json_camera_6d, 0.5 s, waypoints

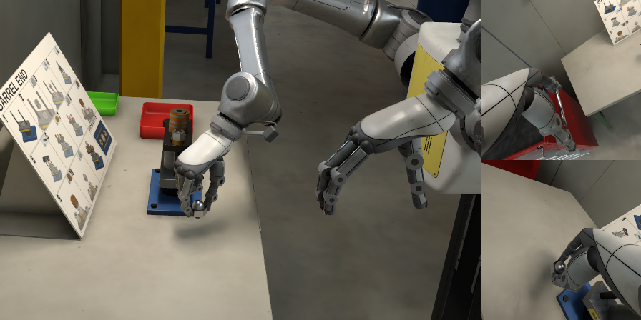R -80 90 1380, -8 89 44, -79 21 -57, 12, tips 15 31 134, 17 72 135, 7 47 71, -11 45 63. L 168 46 911, -8 89 44, 99 1 15, 104, tips 9 10 133, 25 -112 135, 7 -113 135, -11 -113 131. Base. Camera 750, 8 -89 -44
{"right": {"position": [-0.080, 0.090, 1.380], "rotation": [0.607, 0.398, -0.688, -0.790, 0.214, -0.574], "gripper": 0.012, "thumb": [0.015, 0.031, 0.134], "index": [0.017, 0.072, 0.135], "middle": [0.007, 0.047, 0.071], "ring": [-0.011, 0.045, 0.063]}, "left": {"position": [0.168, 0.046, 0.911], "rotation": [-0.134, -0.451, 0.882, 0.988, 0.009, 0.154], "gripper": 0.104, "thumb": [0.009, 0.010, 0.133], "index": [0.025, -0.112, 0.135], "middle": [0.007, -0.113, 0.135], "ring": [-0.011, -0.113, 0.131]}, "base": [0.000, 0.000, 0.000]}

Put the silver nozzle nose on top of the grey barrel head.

{"right": {"position": [-0.085, -0.033, 1.361], "rotation": [0.676, 0.378, -0.633, -0.732, 0.247, -0.635], "gripper": 0.000, "thumb": [0.016, 0.046, 0.130], "index": [0.019, 0.056, 0.130], "middle": [0.007, 0.048, 0.068], "ring": [-0.011, 0.045, 0.062]}, "left": {"position": [0.168, 0.046, 0.911], "rotation": [-0.134, -0.451, 0.883, 0.988, 0.011, 0.155], "gripper": 0.104, "thumb": [0.009, 0.010, 0.133], "index": [0.025, -0.112, 0.135], "middle": [0.007, -0.113, 0.135], "ring": [-0.011, -0.113, 0.131]}, "base": [0.000, 0.000, 0.000]}
